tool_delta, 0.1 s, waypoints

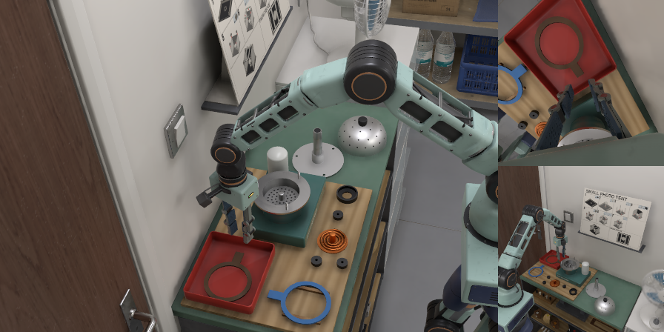R -124 1240 1046, -1 100 0, -79 0 61, 35. Base. Camera 2188, -6 70 71, 100 8 0

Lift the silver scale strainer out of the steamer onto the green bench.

R459488441501500555500 B500500500
